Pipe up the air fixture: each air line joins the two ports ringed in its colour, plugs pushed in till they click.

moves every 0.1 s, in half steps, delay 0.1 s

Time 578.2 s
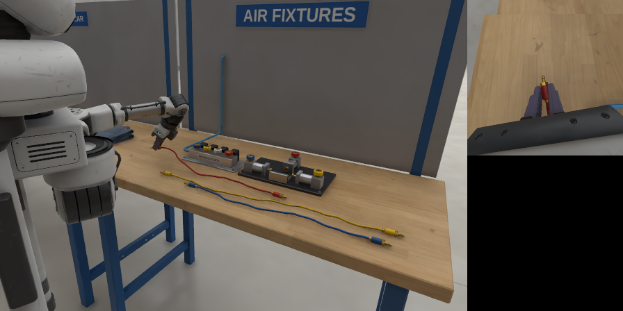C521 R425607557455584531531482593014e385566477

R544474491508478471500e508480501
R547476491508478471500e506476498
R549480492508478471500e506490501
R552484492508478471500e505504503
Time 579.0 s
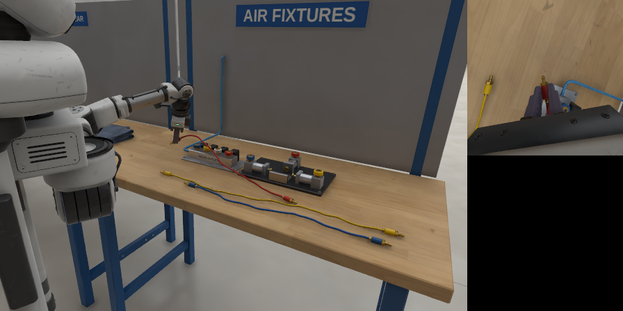C521 R445599553482593531490467594014e387564478

R554486491508480468500
R552486492509478470500
R552486492508478471500
R552486492508478471500e501508502
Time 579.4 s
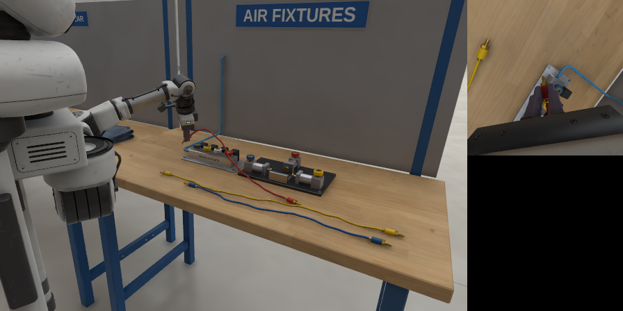C521 R456596551498593536468466588014e388568479

R555484492508478471500e505510503
R552484492508480471500e507514505
R552486492508480471500e502520503
R552484492509478470500e508534507
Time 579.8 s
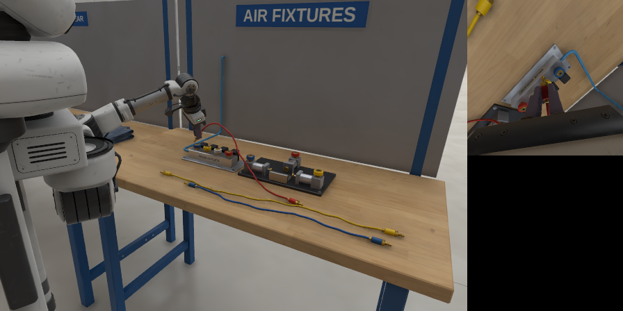C521 R467593550512590542448470580014e389571480

R553486494509478470500
R553490494508478471500
R553492494508478471500
R552494492508480471500
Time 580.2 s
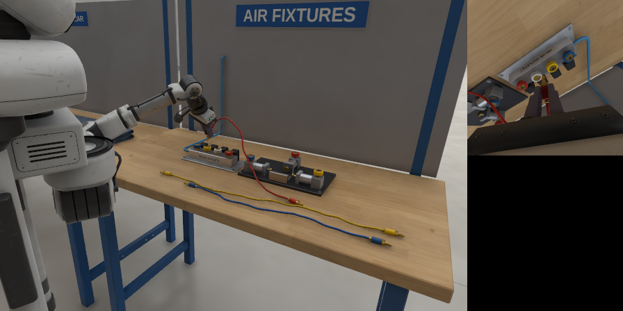C521 R479590548523583550430479568014e391577481

R551496493508480471500
R551498493508480471500e514526504
R546504494507480474500e514520504
R538510496507484477500
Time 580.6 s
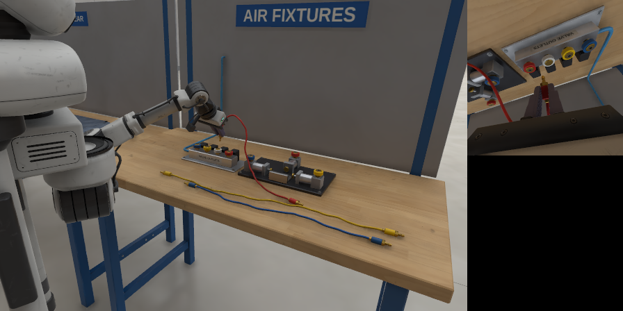C521 R490590547532574559417492555014e394583482

R528514496505488483500
R518516496501492489500
R509516498
R502514499502500499500
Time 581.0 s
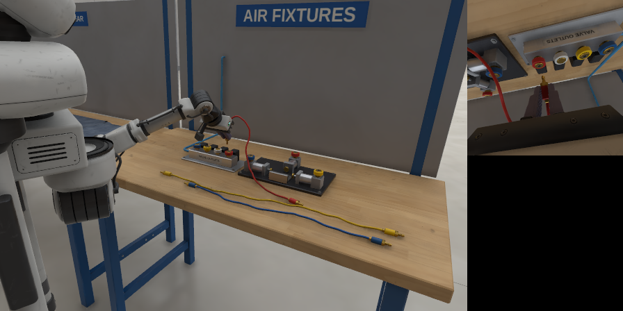C521 R495593546535569564412500548014e396588483

hold
R498502501500500500500
hold
hold
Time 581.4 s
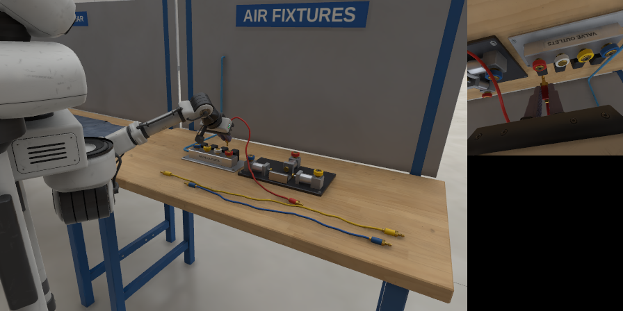C521 R495594546535569564412500548014e395589482

hold
R503504500
R504510502
R508516504
R508520504
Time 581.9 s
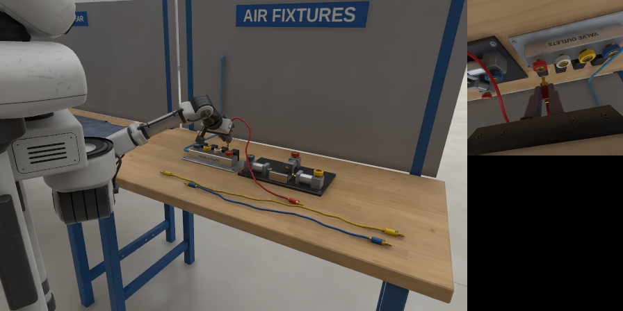C521 R496596547535569564412500548014e396590482

R505524503
R501524502
R500522500e495508497
R500524500
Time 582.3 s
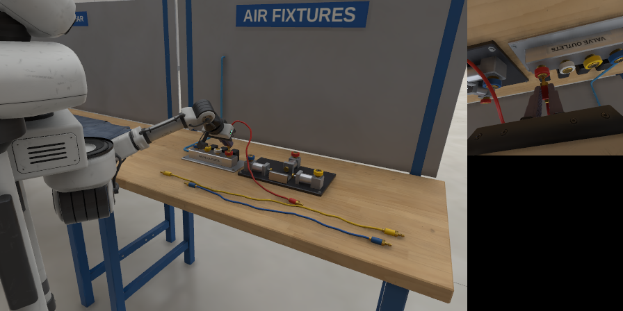C521 R497600547535569564412500548014e396593482

R500528500
R501532502
R501536502
R501538502
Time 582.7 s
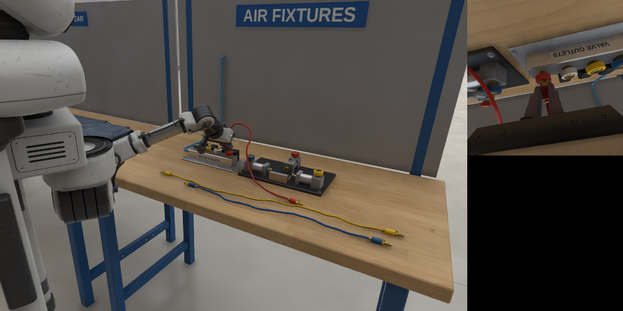C521 R497604547536567565412500548014e395596481

R501538502
R501536502
R501526502
R501512502
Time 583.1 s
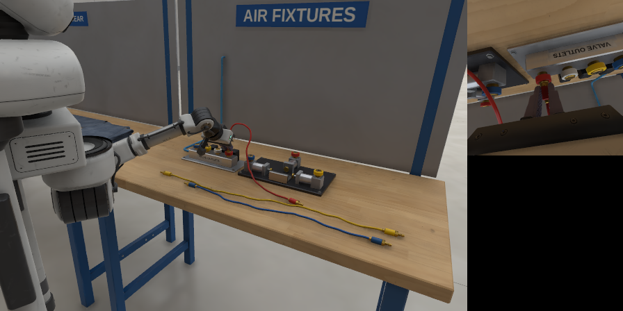C521 R497604547536566566412500548014e395596481

R501502502e504484505
R501494502
R500492500
hold
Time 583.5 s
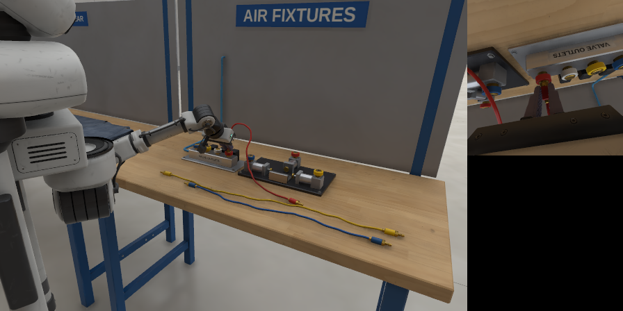C521 R497604547534569564412500548014e396594482

hold
R500492500500500500526
hold
R500492500502500499500
hold
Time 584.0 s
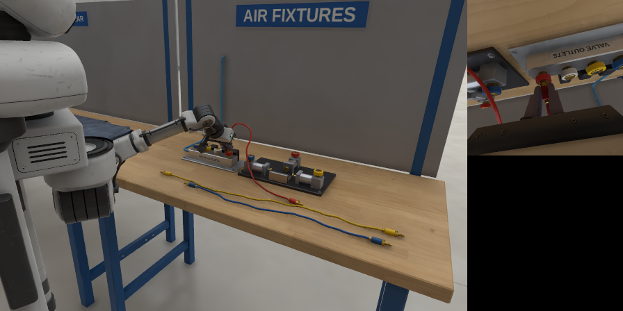C521 R497602547535568564412500548025e396594482

hold
R500504500
hold
hold
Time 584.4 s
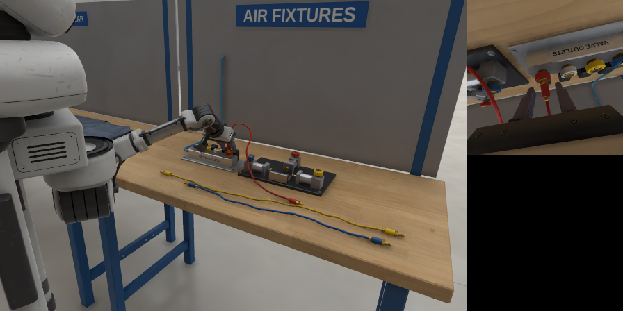C521 R497603547535568564412500548040e396594482

R497498492
R492494486
R486486476497498500500
R482480464494496499500
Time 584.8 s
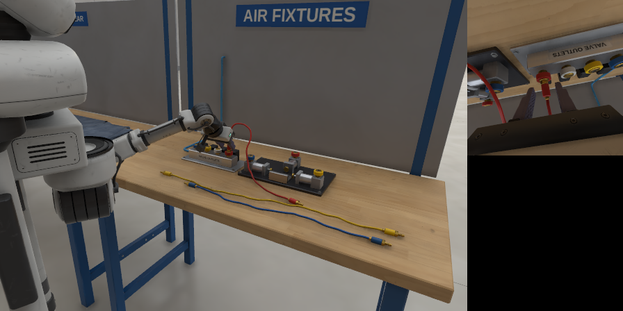C521 R496602545535568564412500548040e395594481

R481470454492494499500
R484460447485490497500e497472502
R490452442478484497500e506460508
R497446441473480495500e523456513
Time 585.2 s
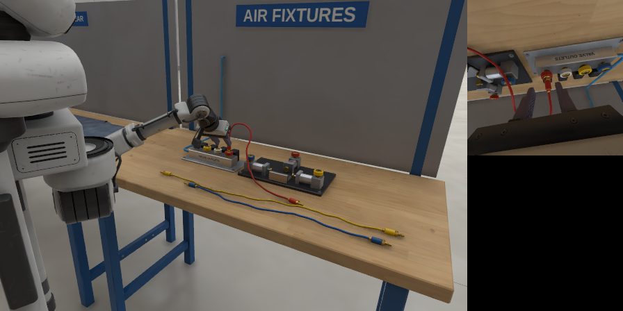C521 R492593533531575559409507540040e393588482

R503444442471478495500e535458516
R504442443468478495500e537450514
R504440443468478495500
R504440443471480495500e513414500
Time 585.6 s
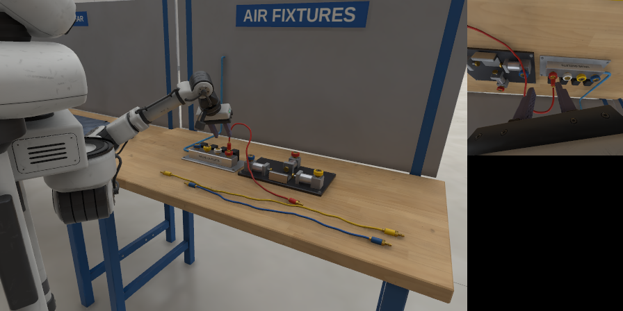C521 R492580520526585546404518522040e401578484

R508450443471480495500e500394490
R511458443469478496500e502402486
R524478443468478495500e511426489
R535496444469478494500e521452494
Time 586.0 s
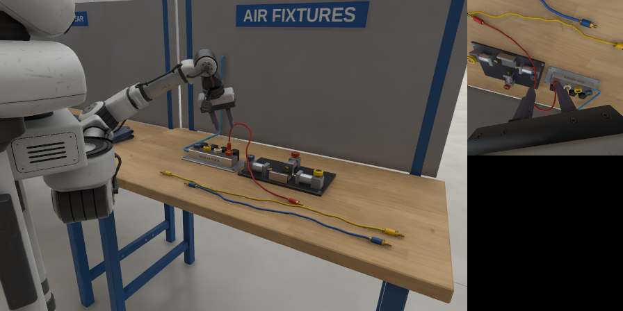C521 R496572508524593530403524502040e401559482

R544516443469478494500e531484504
R551528442469478494500
R555534441469480494500
R554536442469480494500
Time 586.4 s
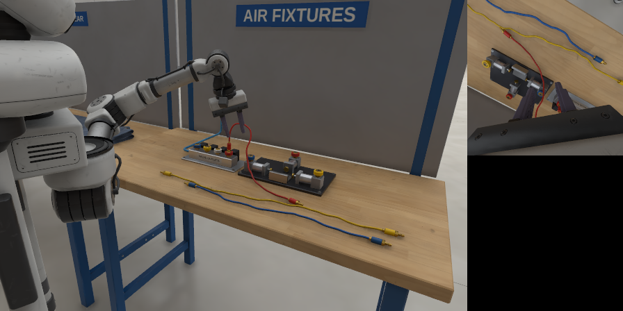C521 R506576495525596512406527480040e410558484

R554536442469478494500e540526512
R555536444469478494500e540520509
R558534444469478494500
R558536447469478494500
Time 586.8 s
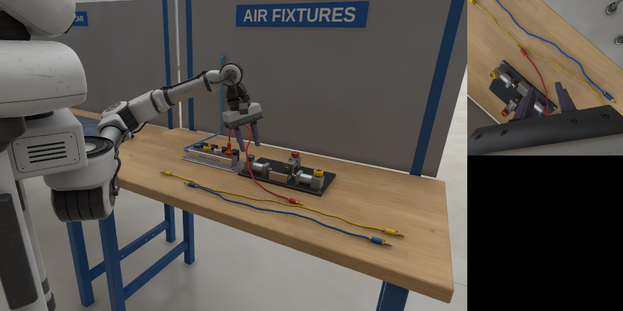C521 R518584483529596495412524459040e418564486

R559538456469480494500
R561538465469480494500
R564540478471478495500e542552505
R567542488471478495500
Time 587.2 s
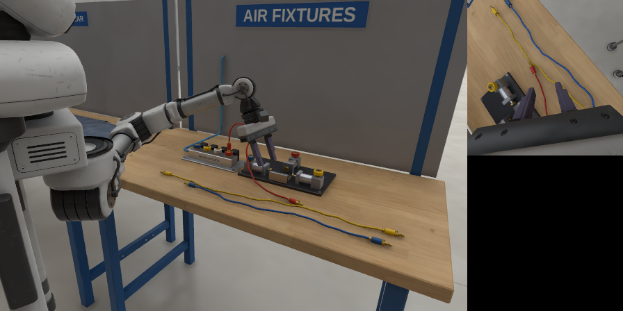C521 R530591476534592481420517443040e425570487

R570544496469478494500
R567546498469480494500
R558546500475482494500
R547544501481484495500
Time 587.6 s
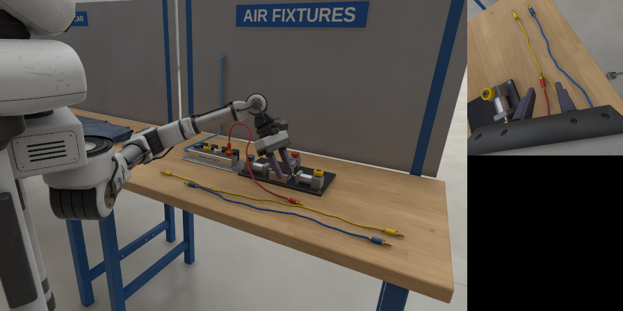C521 R545602475542584465431505428040e436584487

R531540501485488497500
R517534499490492497500
R507524499496496498500
R503514500e496502501
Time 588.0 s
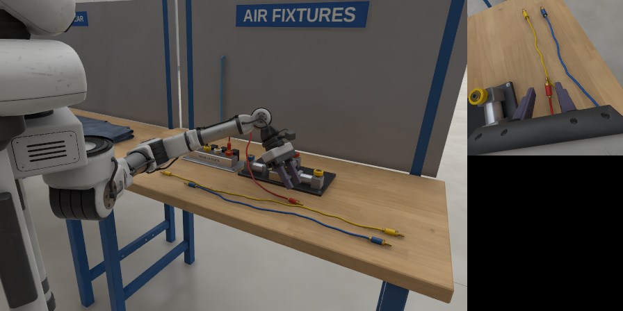C521 R550609475546580462436500423040e438590486

R500508500
hold
hold
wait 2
R502508499500502500481
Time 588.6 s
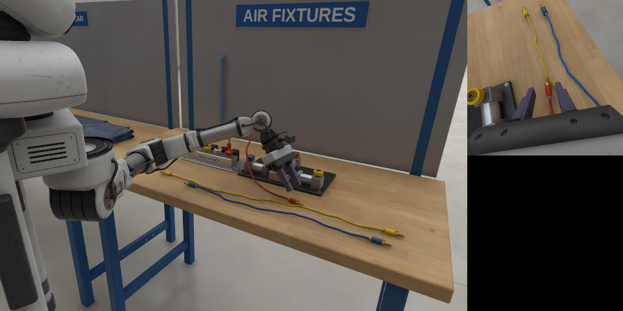C521 R550611475546580462436500423040e437590486

R502518496500504500500
R502530493500504500500
R504536492500504500500
R503538495
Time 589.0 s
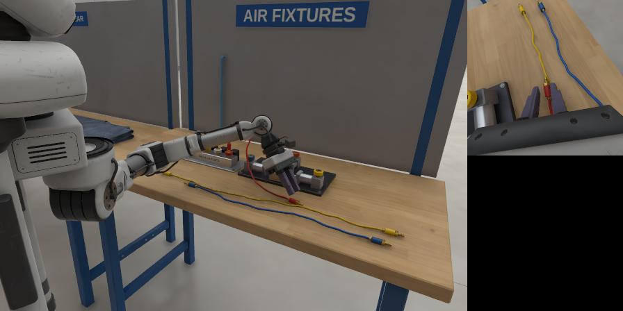C521 R551615474545580461434500425021e438592486

R502532496500502500500
R500524497
R500514500
hold
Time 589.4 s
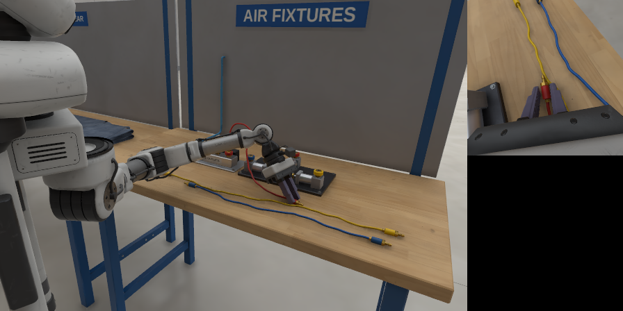C521 R551621473545580460433500426021e438596485

hold
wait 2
R500502500500500500479
hold
hold
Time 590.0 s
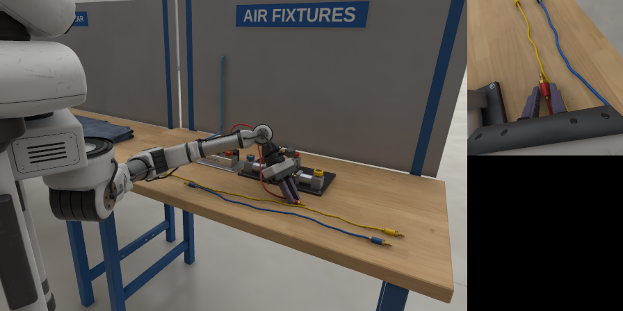C521 R551621474545580460433500426020e438597485

hold
R500502500
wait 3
R500494500
R500486500
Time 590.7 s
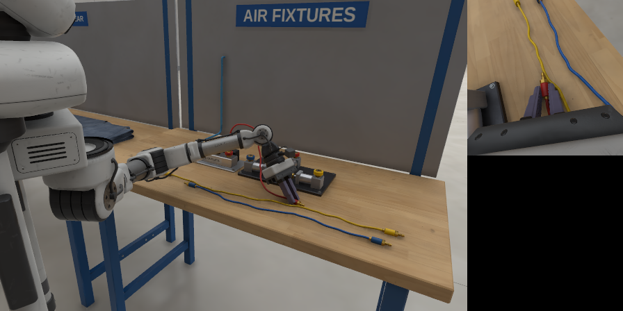C521 R551622474545580460433500426014e438597485

R501472504506504501500
R500464510511508501500e508464504
R501460517517512502500e514450504
R501460524522514503500
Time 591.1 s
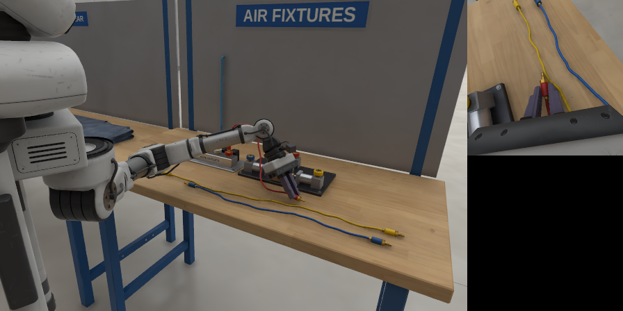C521 R551617474543582462431503428014e439593486

R502464532528518503500
R504466535531520504500
R504468538531520504500
R503470539531520504500
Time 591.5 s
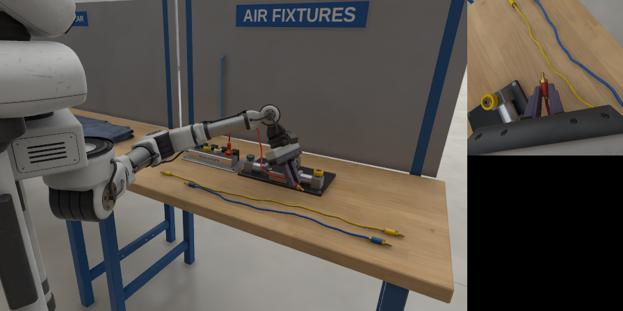C521 R552608482536590475421515441014e445579486

R503472543534520504500
R506474543534520504500
R507478545531522504500
R506482549531522504500
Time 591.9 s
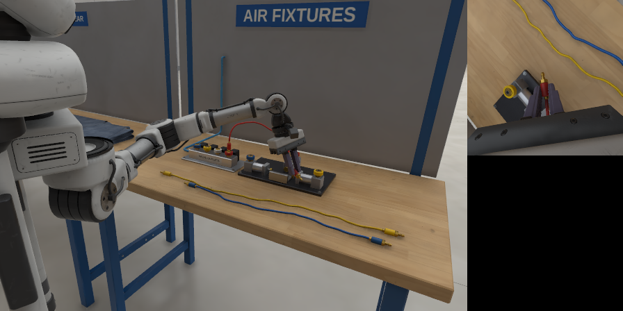C521 R553602491531595492413525458014e449571484

R507484551532520502500e508468494
R507482551532520502500e508466494
R507482551532520502500
R507484551531520504500
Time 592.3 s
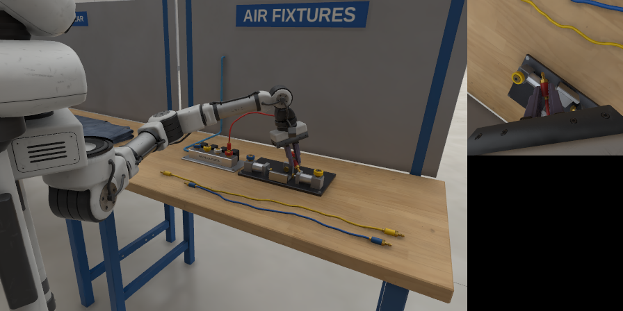C521 R554598501529595510407530479014e451565483

R507484551531520504500
R508482549534522504500
R508480549534522504500
R508480549531520504500
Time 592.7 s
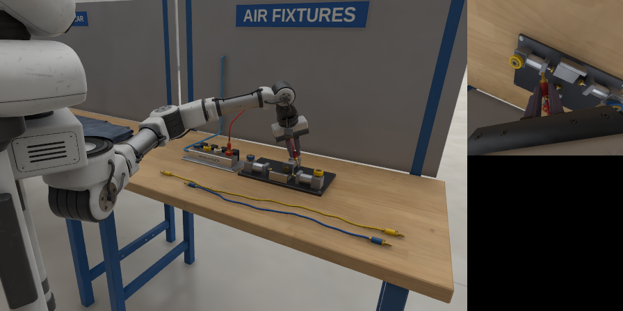C521 R556594512529592528404529502014e452562482

R508482549531520504500e498484497
R508482549532520502500e493482498
R508482549532520502500
R508484549531522504500
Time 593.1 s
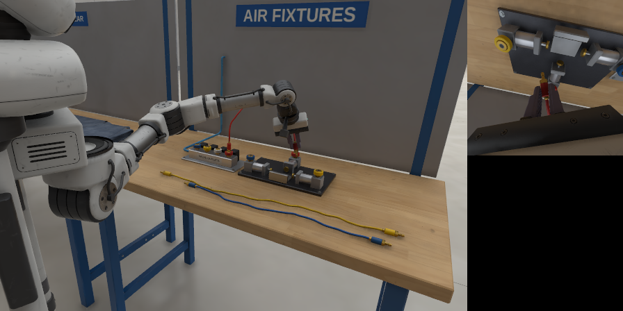C521 R557590523532584544405524522014e451559481

R511488550531522504500
R511490550532520502500
R511494550532520502500
R510498548531522504500
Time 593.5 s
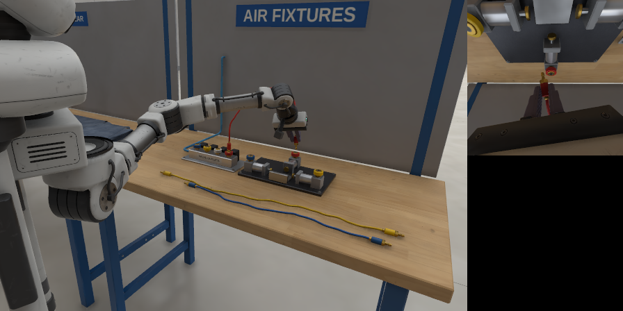C521 R559588532536575556409515539014e451559482

R507502545528520503500
R507508538524516501500e488506504
R507514525518512501500
R504516515511508501500
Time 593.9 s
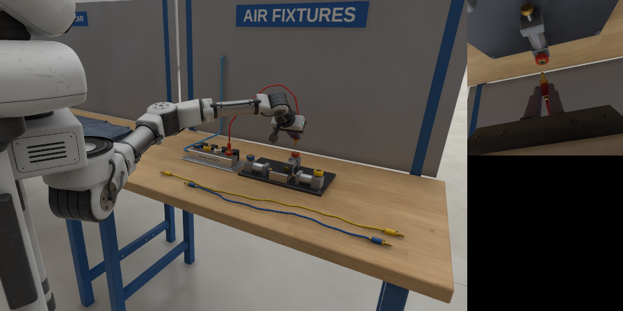C521 R561588543544562565416502555014e448561483

R501516507
R500512503
hold
hold
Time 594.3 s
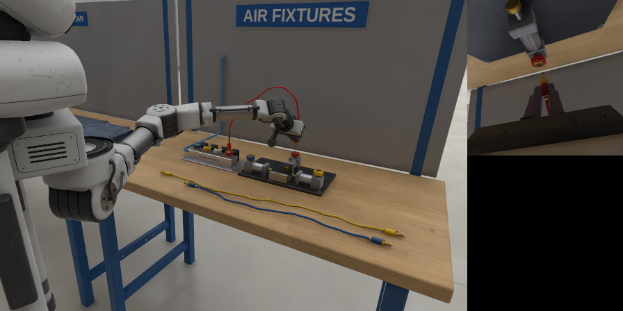C521 R562591544545560566418500557014e448563483

hold
hold
hold
R502506499
R503512498
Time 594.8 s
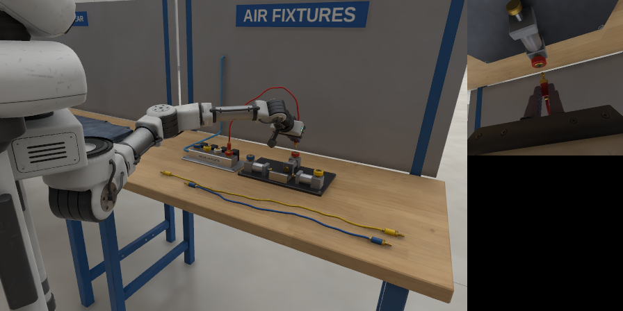C521 R562592544545560566418500557014e448563483

R505518496
R503520498
R502522499
R500524500
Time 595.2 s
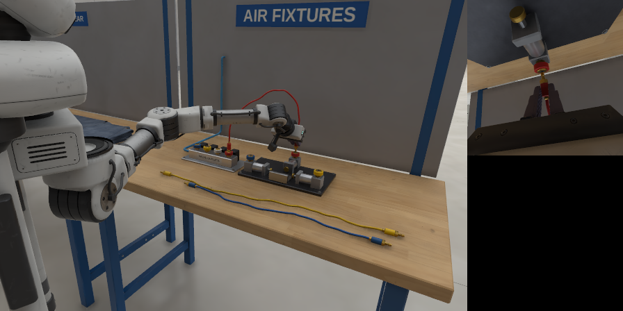C521 R562596544545560566418500557014e448565484

R500526500e496506501
R500532500500500500500
R500534500
R500542500
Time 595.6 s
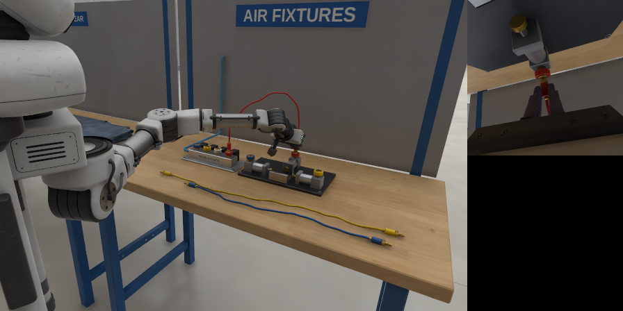C521 R562599544546559567418500557014e448566484

R500544500
R500550500
hold
R500542500
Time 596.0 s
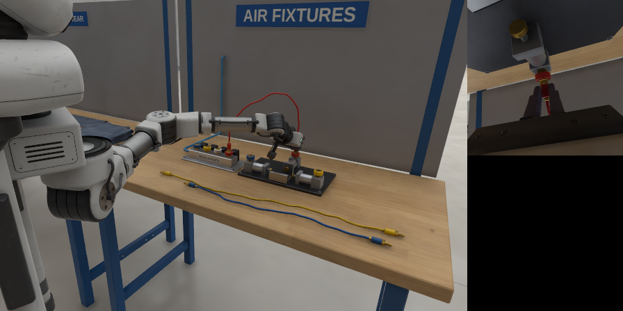C521 R562601544546557568417500556015e447568484

R502520499
R502504499
R502494499
R502484499e502482496
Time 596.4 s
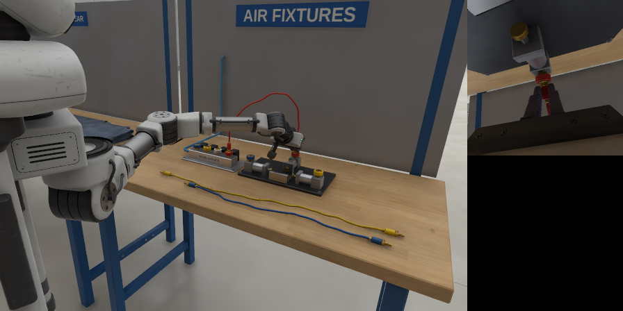C521 R562601544545560566417499556014e448568484

R502482499
hold
hold
hold
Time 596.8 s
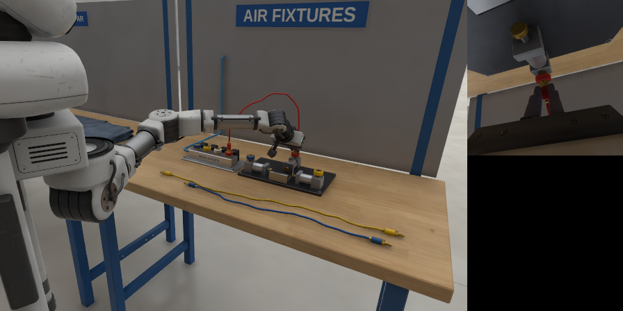C521 R562601544544562565417499556014e448566484

hold
R502482499503500498525
hold
hold
hold
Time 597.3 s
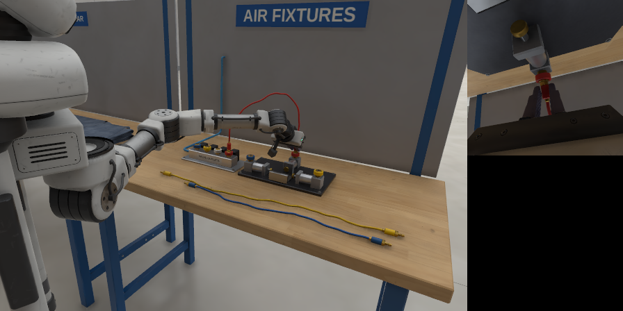C521 R563598543545560566417499556031e449565483

hold
R498504501
hold
hold
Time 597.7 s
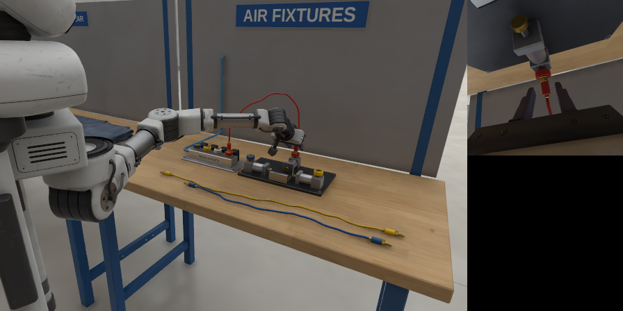C521 R562599544545560566417499556039e448565484

hold
R495496494
R490492485
R483486475498502501500
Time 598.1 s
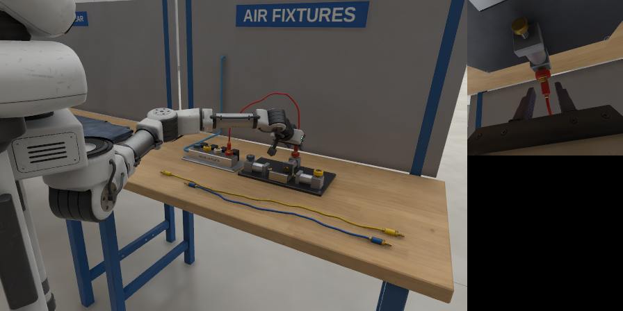C521 R562598543545560566417499556039e448565484

R475484469498504504500
R466486463499508511500
R457490462496512518500e463470501
R450496466494516525500e462470500
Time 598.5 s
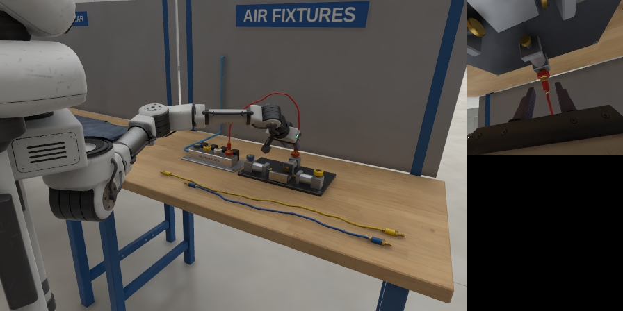C521 R554595535544564563421494561039e439561485

R446502471494518528500e463472498
R446508474494520531500
R445510475493520533500
R443510476493520533500
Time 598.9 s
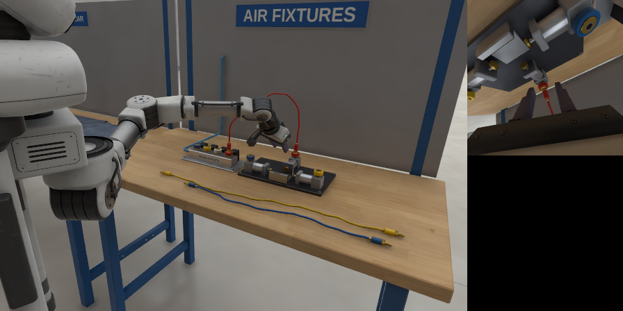C521 R544596529538574555431482571039e433556484

R443508476493520533500
R441508477493520533500e478478495
R441510477492520532500e479478493
R441508477492520532500e479480493
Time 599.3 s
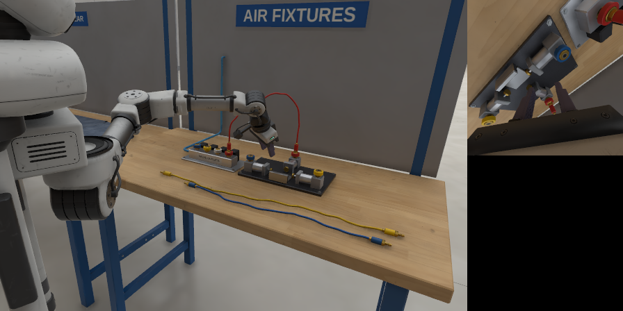C521 R532598524526585546449471581039e428553484

R441508477493520533500e482490496
R441506477493520533500e484506502
R441508477493520533500e484510502
R441508477493520533500
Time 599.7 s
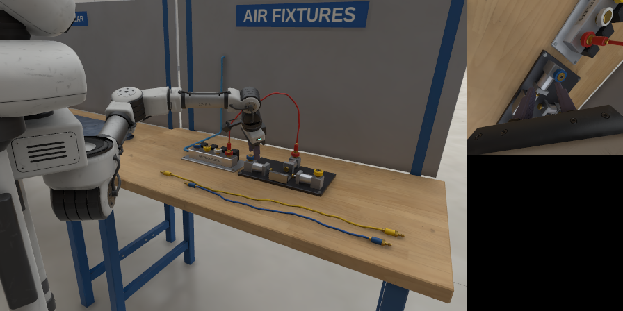C521 R517600518509592538472465590039e423551483

R440506479495520532500
R439506477494520531500
R439506477493520533500
R440506479493520533500e491480492
